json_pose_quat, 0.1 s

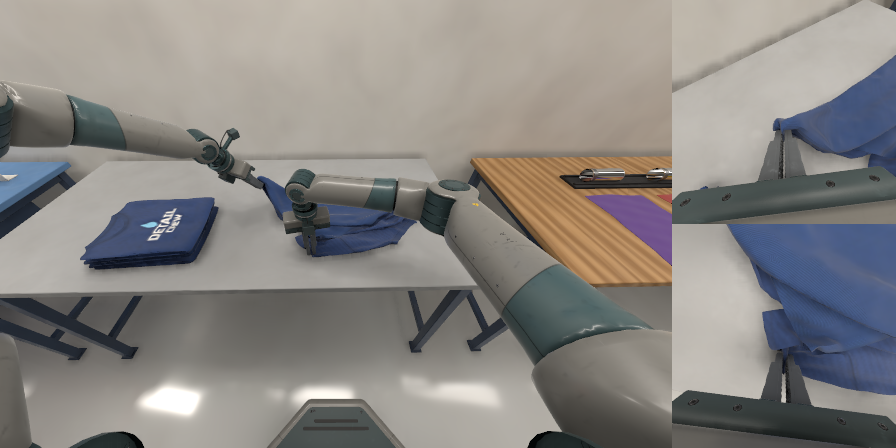R 603 85 816, 1 -1 -100, 21 -98 1, 7. L 813 285 930, 52 -24 -82, -42 -91 0, 4. Base. Head 0 45. Camera 138 2 1409, 70 0 -71, 0 -100 0
{"right": {"position": [0.603, 0.085, 0.816], "rotation": [0.003, 0.994, 0.107, 0.002], "gripper": 0.007}, "left": {"position": [0.813, 0.285, 0.930], "rotation": [0.067, 0.932, -0.204, 0.293], "gripper": 0.004}, "base": [0.000, 0.000, 0.000], "head": [-0.001, 0.785]}

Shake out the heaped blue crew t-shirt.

{"right": {"position": [0.604, 0.074, 0.828], "rotation": [0.004, 0.992, 0.127, 0.004], "gripper": 0.006}, "left": {"position": [0.811, 0.284, 0.938], "rotation": [0.067, 0.930, -0.206, 0.299], "gripper": 0.000}}
